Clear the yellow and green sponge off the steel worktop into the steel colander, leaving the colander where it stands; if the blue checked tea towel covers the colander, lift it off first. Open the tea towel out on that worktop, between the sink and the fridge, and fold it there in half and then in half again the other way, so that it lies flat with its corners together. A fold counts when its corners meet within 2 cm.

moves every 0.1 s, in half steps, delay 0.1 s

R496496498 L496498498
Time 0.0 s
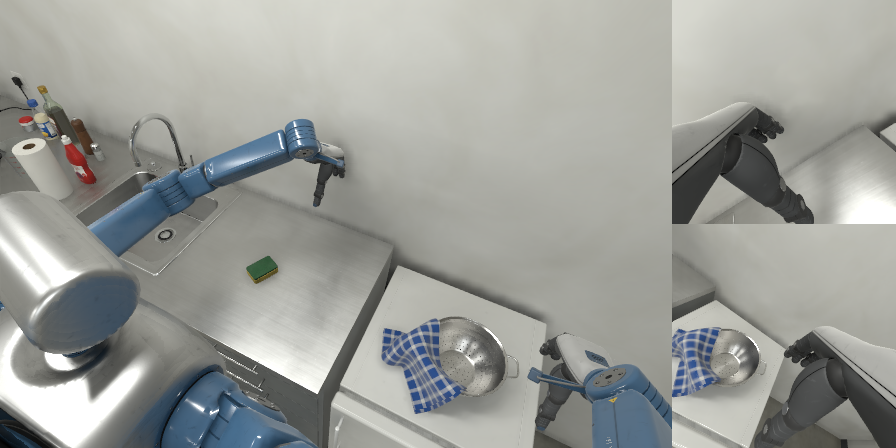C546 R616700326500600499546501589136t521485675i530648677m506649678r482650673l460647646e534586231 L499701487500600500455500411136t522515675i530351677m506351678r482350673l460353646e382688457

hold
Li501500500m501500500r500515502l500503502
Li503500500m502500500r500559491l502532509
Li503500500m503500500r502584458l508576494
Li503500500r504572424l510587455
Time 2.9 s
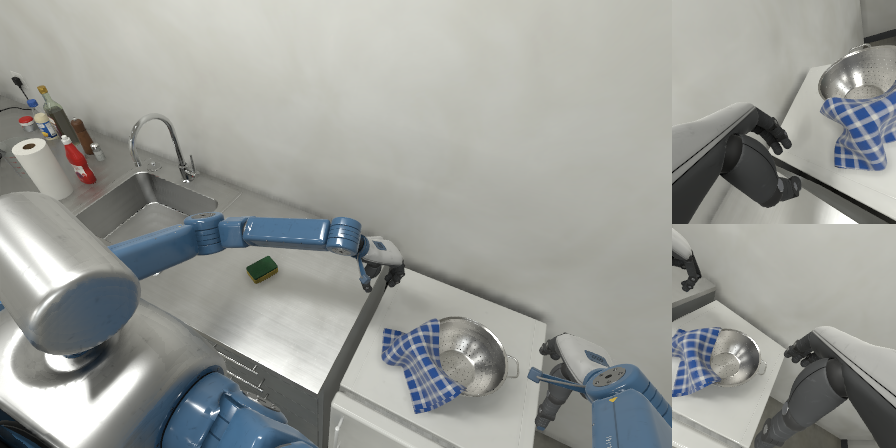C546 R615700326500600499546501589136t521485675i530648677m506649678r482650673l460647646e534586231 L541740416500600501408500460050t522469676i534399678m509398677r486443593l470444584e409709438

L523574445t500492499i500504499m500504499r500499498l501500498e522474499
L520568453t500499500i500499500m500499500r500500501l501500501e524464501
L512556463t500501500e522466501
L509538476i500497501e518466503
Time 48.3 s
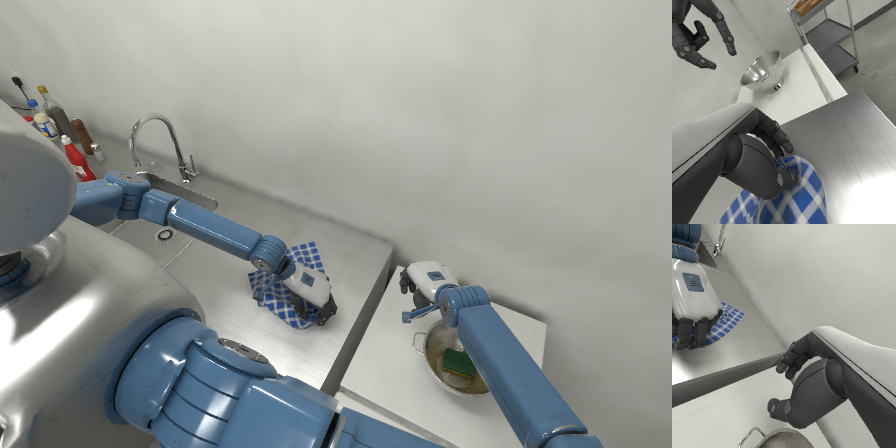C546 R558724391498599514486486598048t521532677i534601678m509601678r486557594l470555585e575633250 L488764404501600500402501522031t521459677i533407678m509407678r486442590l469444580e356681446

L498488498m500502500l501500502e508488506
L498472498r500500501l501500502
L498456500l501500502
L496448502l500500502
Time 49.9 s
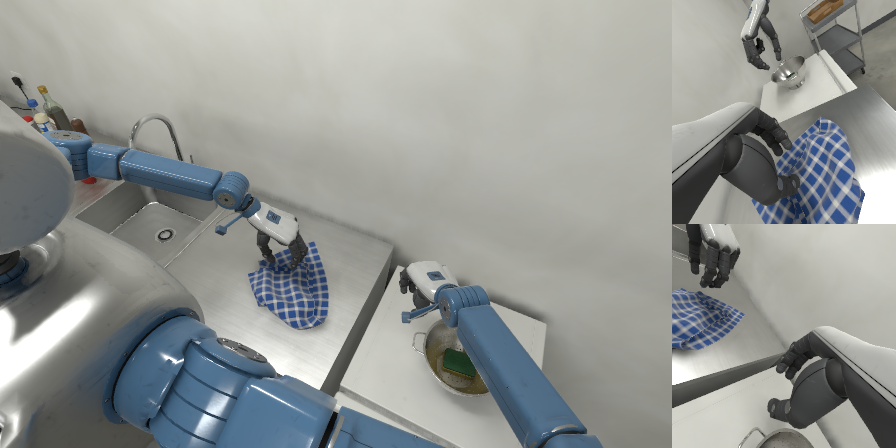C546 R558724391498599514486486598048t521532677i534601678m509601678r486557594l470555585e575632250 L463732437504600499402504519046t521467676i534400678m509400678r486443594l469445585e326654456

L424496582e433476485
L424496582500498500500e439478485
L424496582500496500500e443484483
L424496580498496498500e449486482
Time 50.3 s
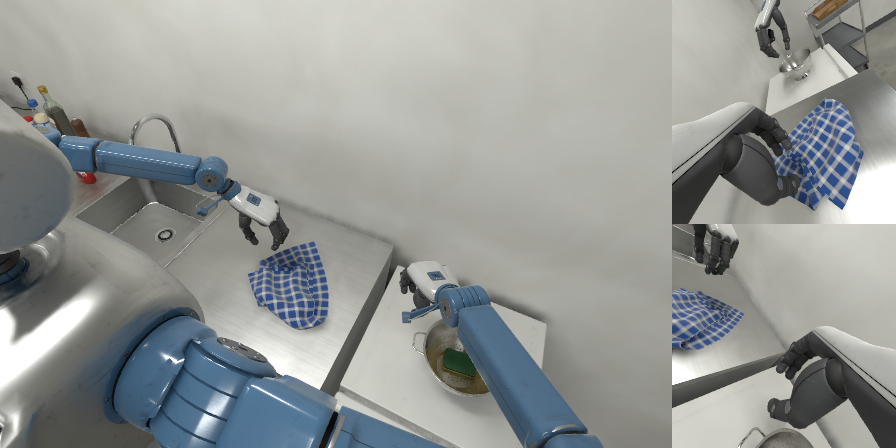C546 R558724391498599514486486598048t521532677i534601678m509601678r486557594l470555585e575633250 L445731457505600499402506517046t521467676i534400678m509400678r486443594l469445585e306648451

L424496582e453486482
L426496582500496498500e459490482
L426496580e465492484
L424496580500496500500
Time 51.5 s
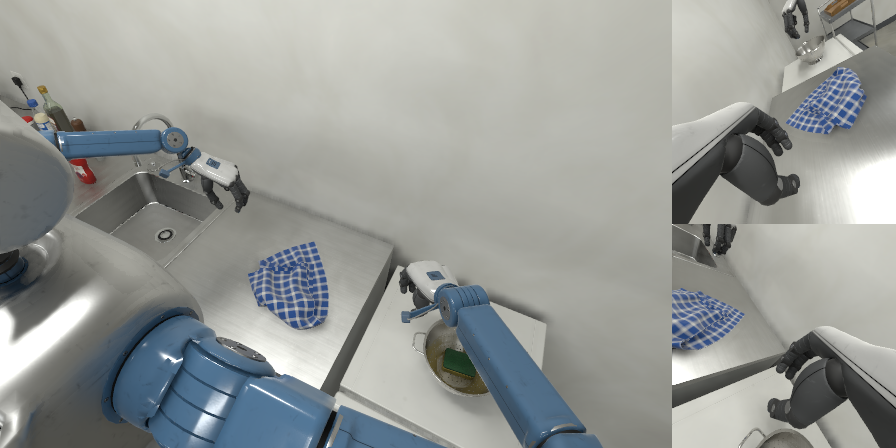C546 R558724391498599514486486598048t521532677i534601678m509601678r486557594l470555585e575633250 L413730493509600498401509512046t521467676i534400678m509400678r486443594l469445585e289645442

hold
R494498508500498500500 L502500496
R489498523498492500500 L510502490e514500509
R480498545498486498500 L521504483e519500511
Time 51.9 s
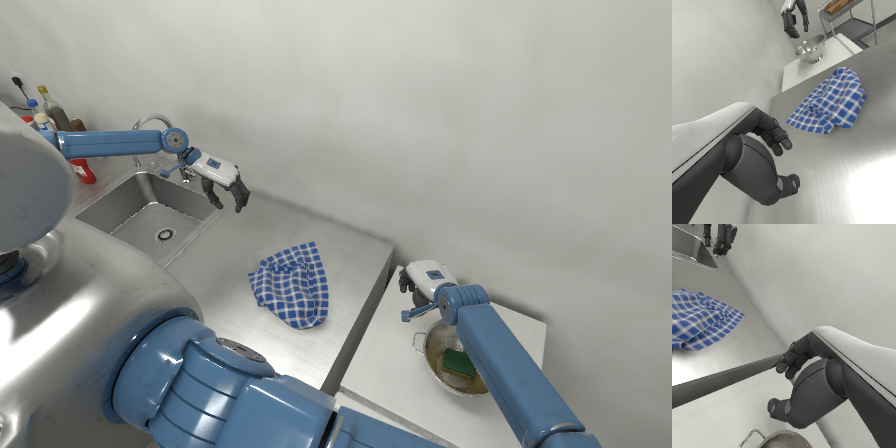C546 R557724393497599513484487598048t521532677i534601678m509601678r486557594l470555585e575635252 L413730492509600499401509512046t521467676i534400678m509400678r486443594l469445585e290645443

R473498567498482498500 L533506478
R468500584496478498500e506584592 L545510472500500502500
R464500594496474496500e503584608 L550514466
R463498598498474496500e498578618 L556512463502500502500
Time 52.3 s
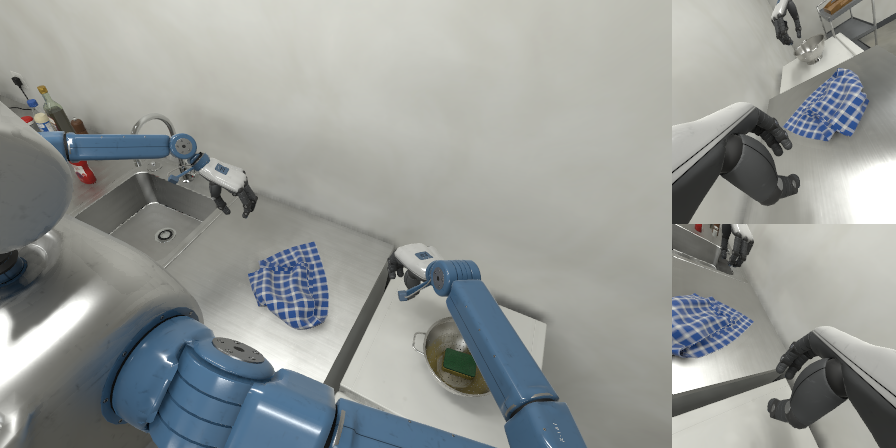C546 R552725408497599510470489595048t521532677i534601678m509601678r486557594l470555585e576647263 L421732487508600498401508512046t521467676i534400678m509400678r486443594l469445585e293645445

R461500596498474498500e492570623 L558512459
R458498594498474498500e488558627 L558512457
R458500594498472496500 L558512457500500502500
R458504594498472496500 L558514457
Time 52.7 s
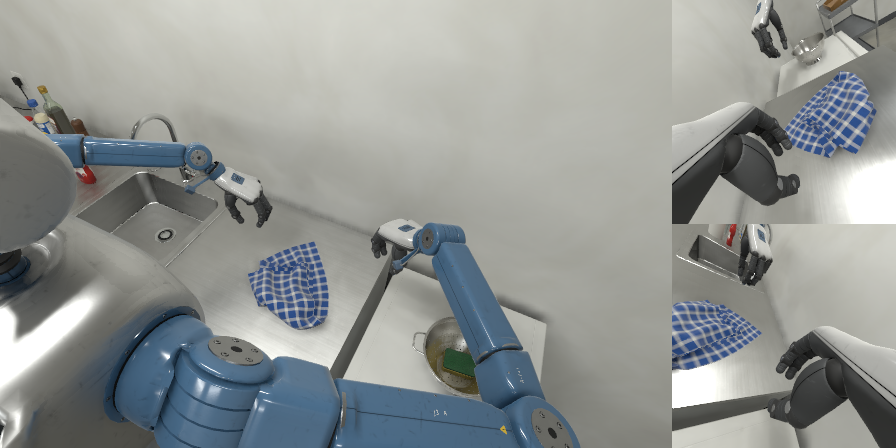C546 R543725429496600506451492587048t521532677i534601678m509601678r486557594l470555585e575661288 L434736480506600499401506512046t521467676i534400678m509400678r486443594l469445585e301648448

R456510594498474496500 L558514459502500502500e555512519
R452520590498474496500 L558516459e557510519
R446528583498472496500 L560516459502500502500
R446536579500472496500 L556518459
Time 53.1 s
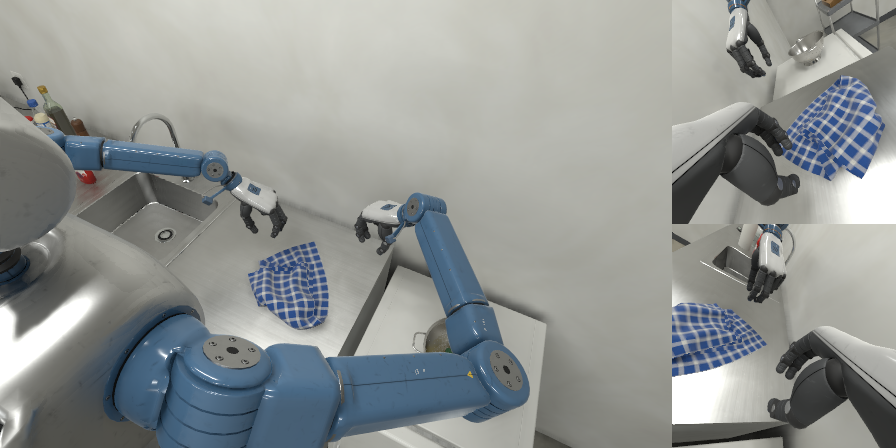C546 R534729449497600502434496575048t521532677i534601678m509601678r486557594l470555585e569669315 L447740472504600499401504512046t521467676i534400678m509400678r486443594l469445585e311650452

R443542575500474496500 L554516459500500502500
R445542569500476496500 L546516464
R449538562500478496500 L541512468502500502500
R458532550502482496500 L531510477
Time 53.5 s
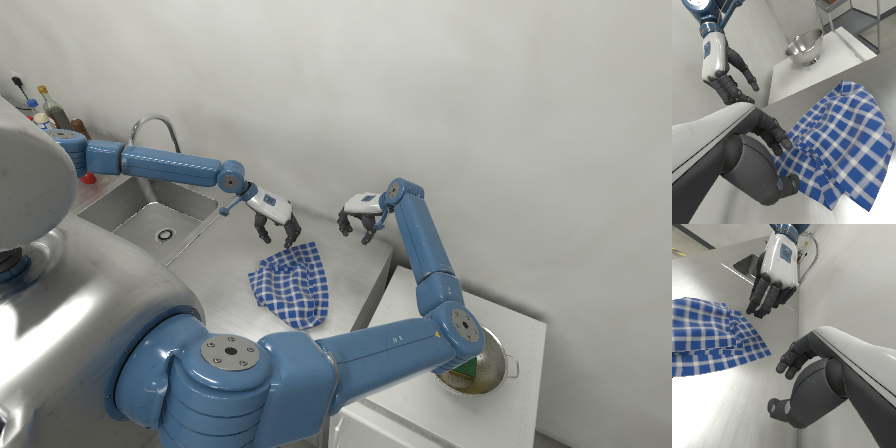C546 R522739465498600500420498560048t521532677i534601678m509601678r486557594l470555585e557673338 L458744464502600499401502512046t521467676i534400678m509400678r486443594l469445585e322653455

R470522535502486498500 L521506481e528506505
R485510519502492498500 L511502487
R494502504
hold
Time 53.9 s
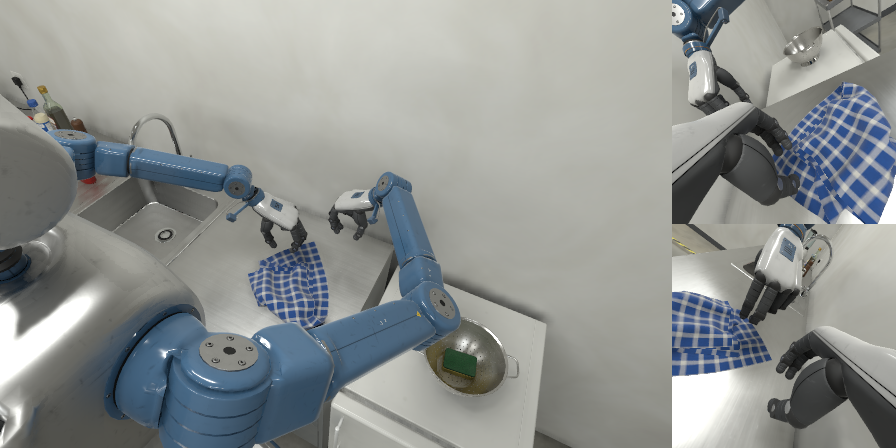C546 R517743472499600500415499553048t521532677i534601678m509601678r486557594l470555585e549674350 L462745461501600500401501512046t521467676i534400678m509400678r486443594l469445585e327654456

L500498496500500500500
hold
hold
hold
R502500498 L502498498
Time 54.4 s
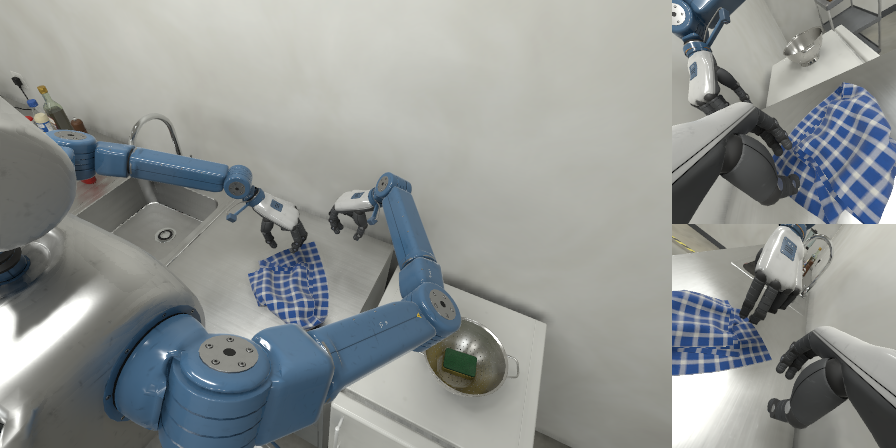C546 R517743472499600500415499553048t521532677i534601678m509601678r486557594l470555585e549674350 L462746461501600500401501512046t521467676i534400678m509400678r486443594l469445585e327654456

hold
hold
hold
R502498496 L502500494500506500500t501498500i500501500m500501500
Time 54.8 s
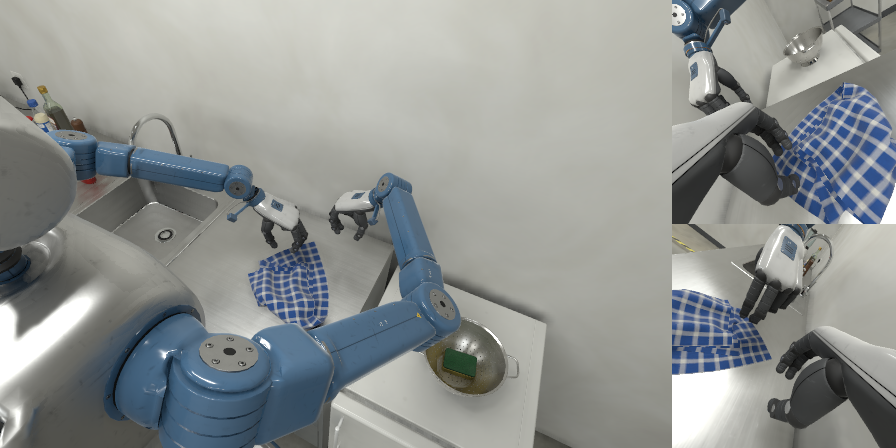C546 R517743472499600500415499553048t521532677i534601678m509601678r486557594l470555585e549675350 L463746461501600500401501512046t521467676i534400678m509400678r486443594l469445585e328654456

L504502490500514500500t501493499i499503499m500503499r500500498l501500498
R504498496 L507506486500524500500t501498500i500501500m500501500r501500500l501500500
R504496496 L509508484500532500500t501494499i499503499m500503499r500500498l501499498
R504496496 L511508481500536500500t500502501i500499501m500500501r500500501l500500501
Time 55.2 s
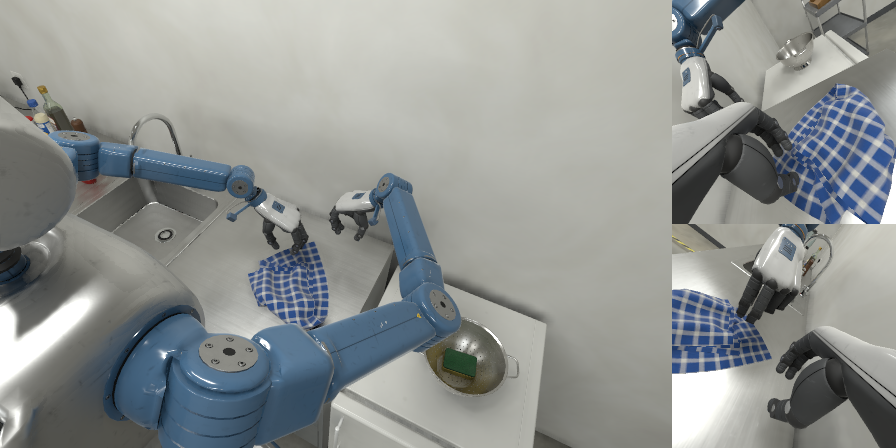C546 R518744471499600500415499553048t521532677i534601678m509601678r486557594l470555585e549675350 L464747460501600499402501522040t522463676i533402678m509402677r486443593l470445584e330655456

R504496496 L513508481500536500500i500500501
R504498494 L511510481500536500500i500499501e548516502
L511508481500536500500
R502498496 L511508481500536500500t500501500
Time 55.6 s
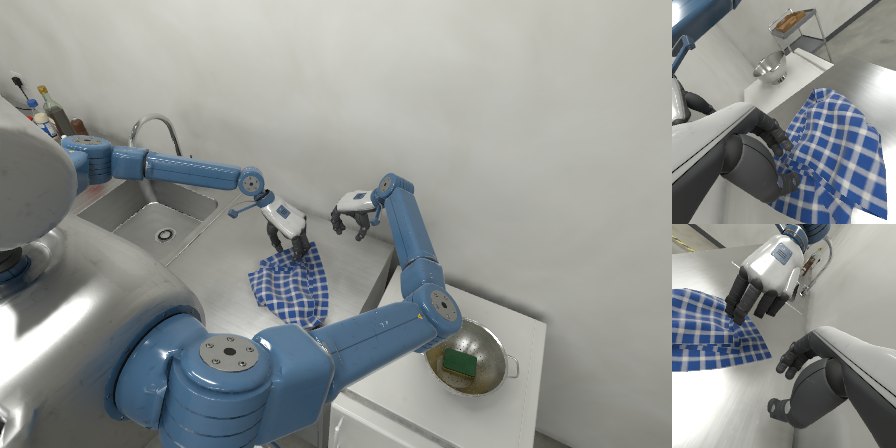C546 R519743471499600500415499553048t521532677i534601678m509601678r486557594l470555585e550675349 L466749456501600499412501547041t521464677i533401679m509402678r486443594l470445584e337658456

R504496496 L513508479500536500500
L511510481500536500500
R502498496 L511510481500538502500
R502498496 L511510481500538502500e566508497
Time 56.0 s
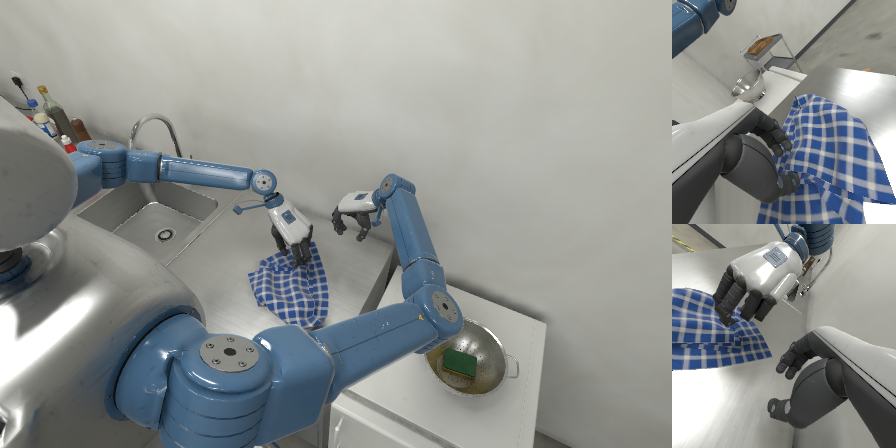C546 R520743471499600500415499553048t521532677i534601678m509601678r486557594l470555585e550675349 L469752452501600499431502572042t521465677i533402679m509402678r486443594l470445584e349663456

R504498496 L511510481500536502500
R504496494 L511508481500536502500
L511510479500536500500
R502496496 L511508481500536500500
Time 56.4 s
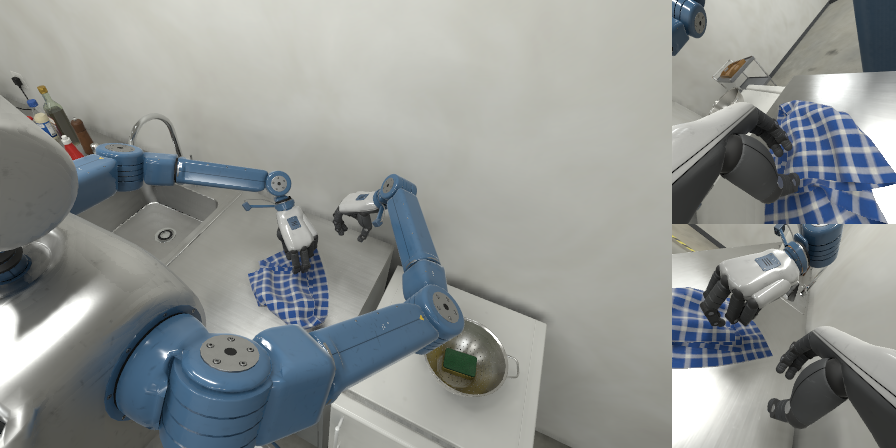C546 R521744470499600500415499553048t521532677i534601678m509601678r486557594l470555585e550674348 L472754449501600499450501587042t521465677i533402679m509402678r486443594l470445584e358663455

L509510484500536502500
R502498496 L509510486500534502500e568502489
R502498496 L507512486500532502500e564500489
R502496496e496494510 L505512488502524502500
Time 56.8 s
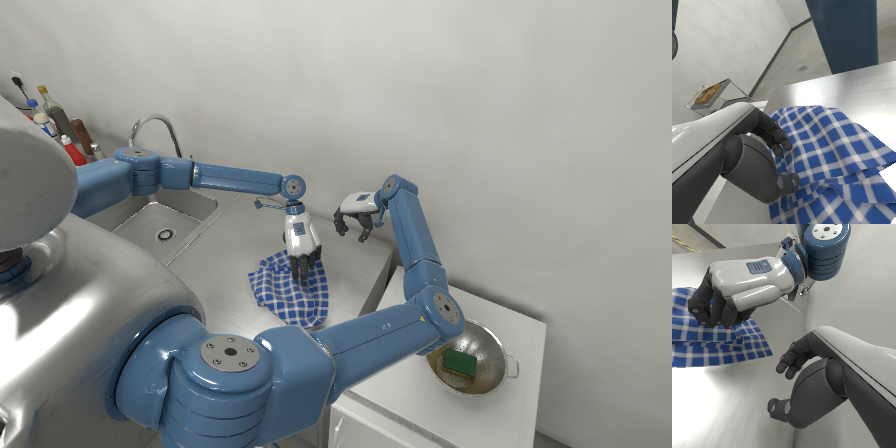C546 R522744469499600500415499553048t521532677i534601678m509601678r486557594l470555585e551674348 L475757445501600498478502598042t521465677i533402679m509402678r486443594l470445584e372665453

R500496496e497492512 L504514490502514500500
R502496496 L500518496
L498526496500502500500
R500498498 L498530498
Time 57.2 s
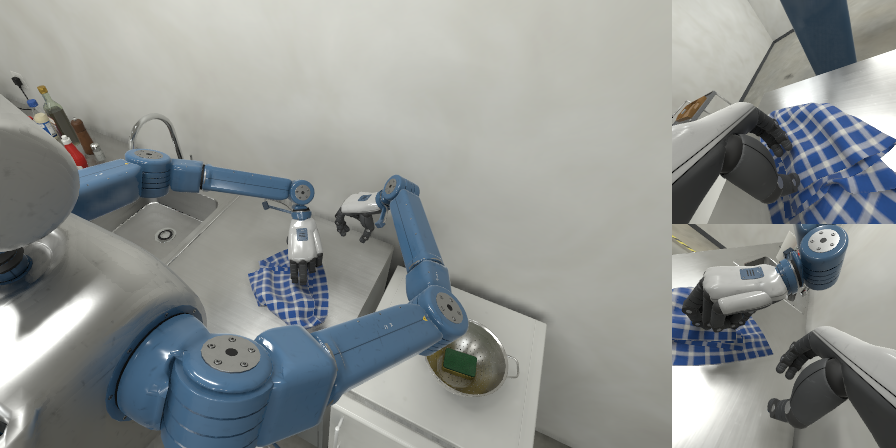C546 R523743469499600500415499553048t521532677i534601678m509601678r486557594l470555585e551673348 L476760444500600499487501599042t521465677i533402679m509402678r486443594l470445584e375666452

R502498498 L498530498
R502498496 L498528498
L498524498
L496514498
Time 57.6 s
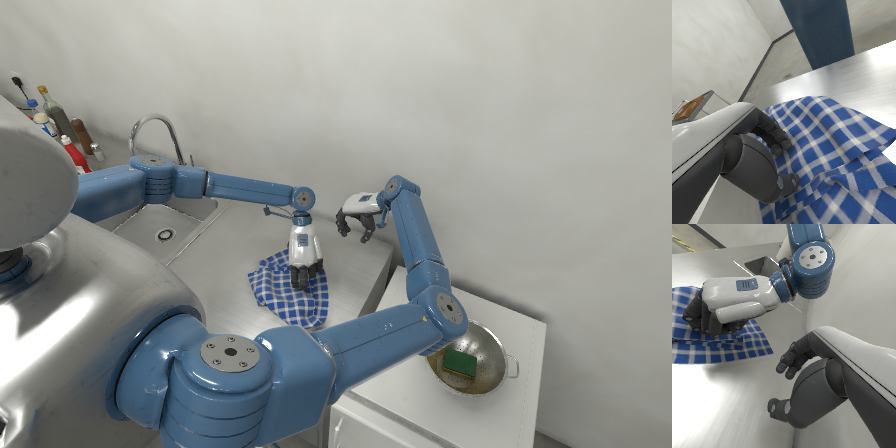C546 R523744469499600500415499553048t521532677i534601678m509601678r486557594l470555585e552673347 L476767444500600498488502599042t521465677i533402678m509402678r486443594l470445584e377670450

R498496498
Li501500500m500499500
Li501500499
Lm500499499
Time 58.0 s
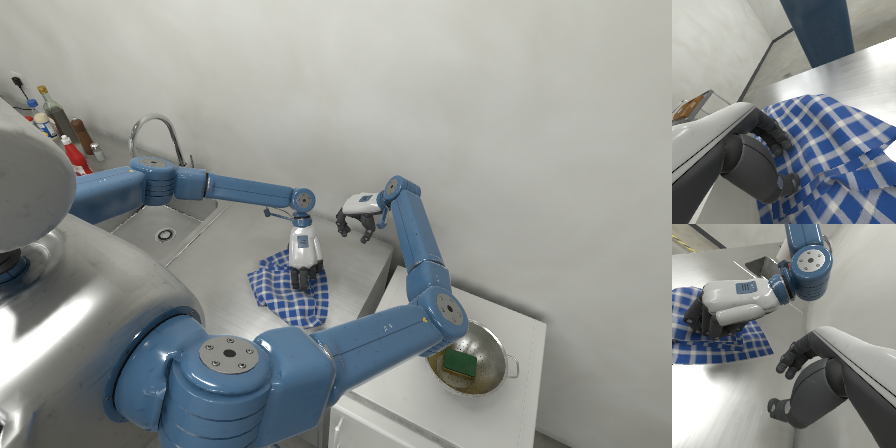C546 R523743468499600500415499553048t521532677i534601678m509601678r486557594l470555585e552673347 L476767444500600499488501599042t522465677i533402678m509402678r486443594l470445584e377670449

hold
Lt499500500
R496496500 Lt499499500i500499500
Lt500495499i499500500m500501500r500500499l500500499
Lt500491499i499502500m500503500r500500496l501499496
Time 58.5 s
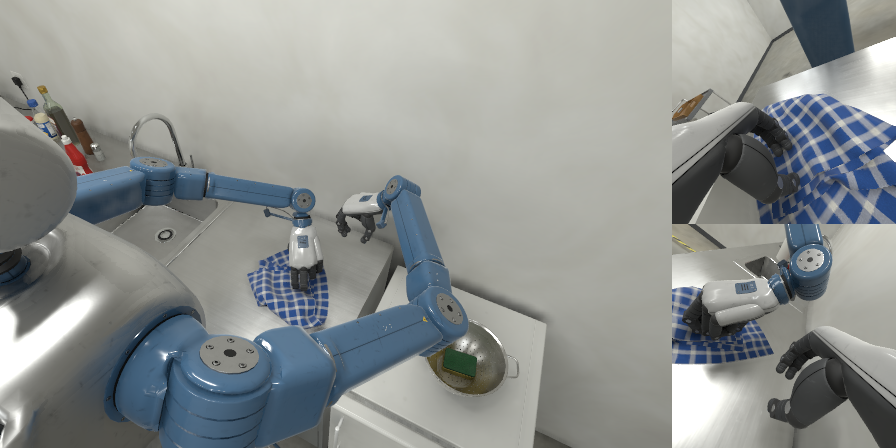C546 R523743469499600500415499553048t521532677i534601678m509601678r486557594l470555585e552673347 L476768444500600500488501599042t522465676i534401677m509401677r486443594l470445584e377670450

Lt501488498i499504500m500505499
Li500505500r500500496l501499496
Lt501495499r500500496l501499496
Lt500499500m500501500r500500496
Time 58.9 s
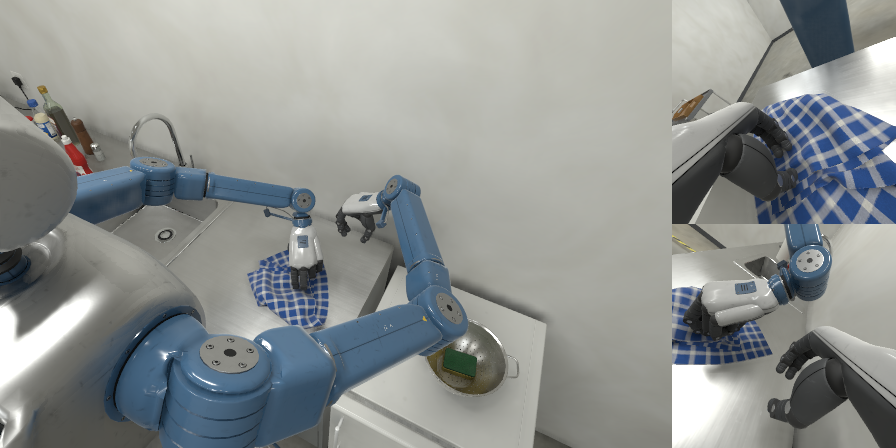C546 R523743469499600500415499553048t521532677i534601678m509601678r486557594l470555585e552673347 L476768444500600499488501599029t522455675i533404677m509406676r486443589l470444580e377670449

L496506498t500502501i500501500m500500501r500499496l500499497
R496498498 Lt500503501r500499497l500499497
Lt499503501r499498498l500500499
Lt499504501r499498500l500500501
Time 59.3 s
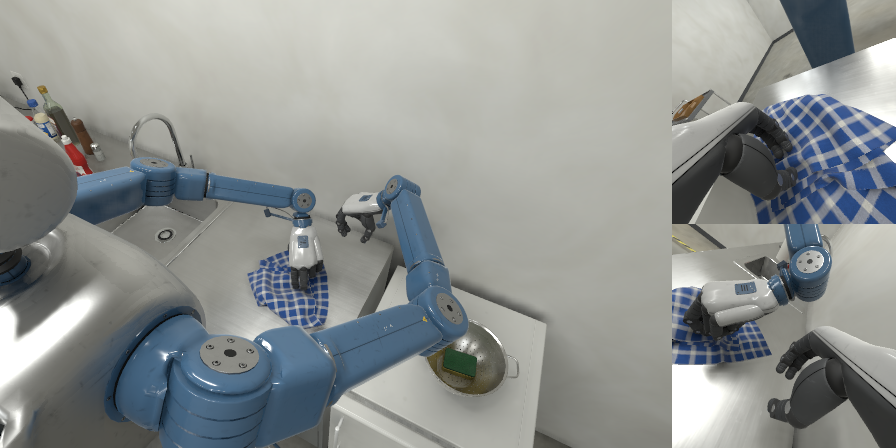C546 R523743469499600500415499553048t521532677i534601678m509601678r486557594l470555585e552673347 L476768444500600499488501599029t522455675i533405677m509406677r486442584l470442576e378670449

L496504500t499506501i500499501m500498501r500500502l501501502
L496502500t499502501i500500501m500501501r500501510l501502509
Lt499499501i500503501m500503501
Lt500498501i500505500m500504500
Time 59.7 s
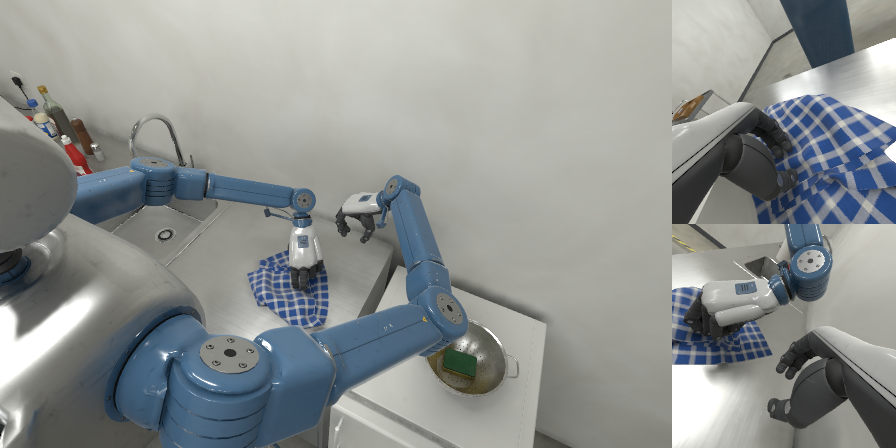C546 R523743469499600500415499553048t521532677i534601678m509601678r486557594l470555585e552673347 L476768444500600499488501599031t521457676i533405678m509406678r486443590l470444582e378670449

Li500506500m500505500l500500501
Lt500498499i500503499m500502499
Lt501485496i499508498m500507498r500500497l500500497
Lt502475492i499512496m500511496r500500496l501500496
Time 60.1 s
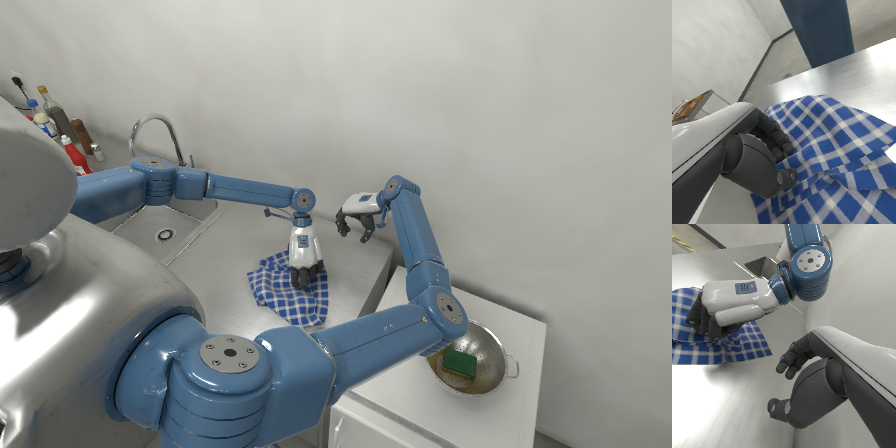C546 R523743469499600500415499553048t521532677i534601678m509601678r486557594l470555585e552673347 L476768444500600499488501599022t522454676i533410678m509412677r486443593l470445584e377670449

Lt502476492i499512496r500500496l501499496
Lt501486496i499507498r500500496l501499496
Lt501492498i499503500m499503500r500500496l501499496
Lt500497499i500502500m499501500r500499496
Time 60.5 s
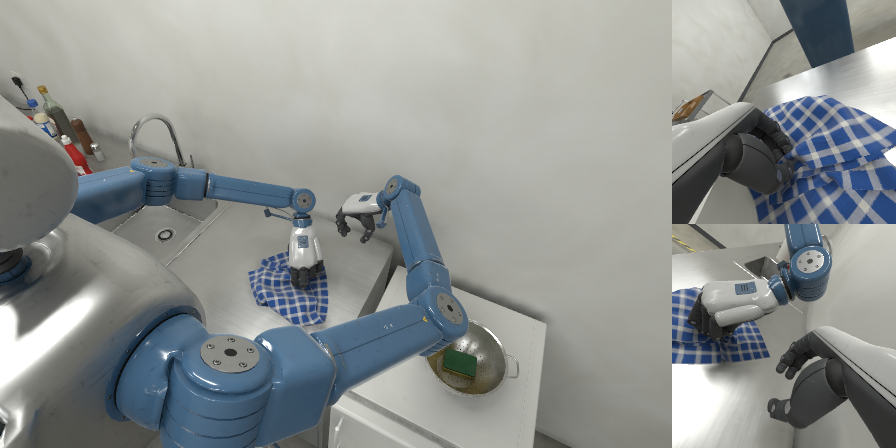C546 R523743469499600500415499553048t521532677i534601678m509601678r486557594l470555585e552673347 L476768444500600499488501599005t522443673i533416676m509417675r486443588l470444579e377670449

Lt500499500i500502500m500501500r500499496l500499497
Lt500502501i500501500m500500501r500499496l500499497
Lt500503502i500499501m500499502r500499496l500499497
Lt499504502r499499497l500499498
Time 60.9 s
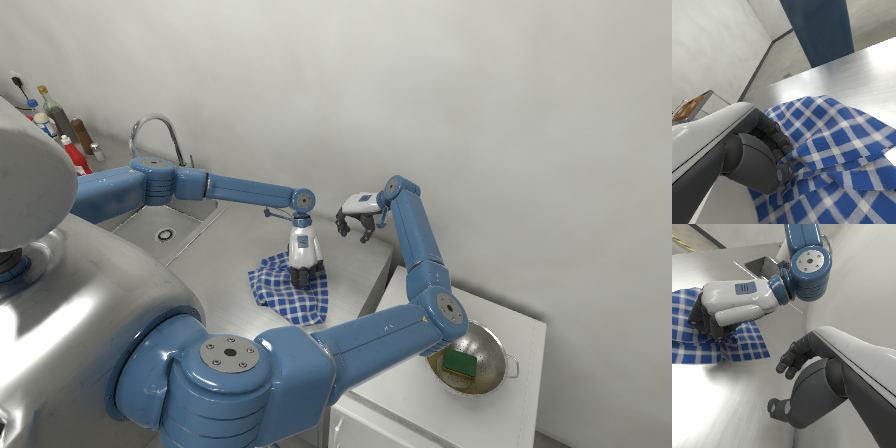C546 R523743469499600500415499553048t521532677i534601678m509601678r486557594l470555585e552673347 L476768444500600499488501599009t522446675i533416677m509417676r486442583l470442575e377670449

Lm500499501r499499500l500500501
L496502498r499500503l500501503
Lr500500504l501501504
L496498498t500502501
L496484498t500507501i501496501m500495501r500500503l501500502
